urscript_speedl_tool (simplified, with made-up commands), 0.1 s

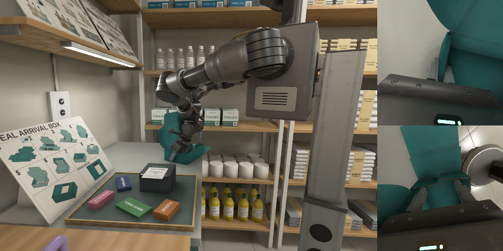R 33 315 1198, 1 100 0, 88 -1 -47, 70. L -85 374 1032, -47 85 26, 49 0 87, 9. Base. Camera 396, 0 18 98, 100 -1 0

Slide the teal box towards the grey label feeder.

right: speedl(in_tool([0.089, -0.015, -0.102, 0.02, 0.02, -0.18]), a=5)
right: rq_move(185)
left: speedl(in_tool([0.017, -0.025, -0.025, 0.03, -0.02, -0.04]), a=5)
left: rq_move(239)
set_base([0.000, 0.000, 0.00])
